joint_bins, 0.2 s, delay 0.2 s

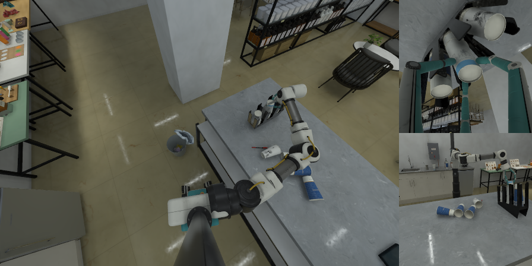R joints 74 72 -65 73 78 -74 -38, 634 -695 1181, 41 -8 -91, 73 62 27, 52, tips 0 -31 198, 29 16 198, -30 16 199. Torso joints 534. Base. Head -9 63. Camera 37 -23 2039, 45 -6 -89, -15 -99 -1

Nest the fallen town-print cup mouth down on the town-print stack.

126 127 128 126 128 130 127 58 128 127 128 134 130 129 121 130 129 128 128 128 128 128 128
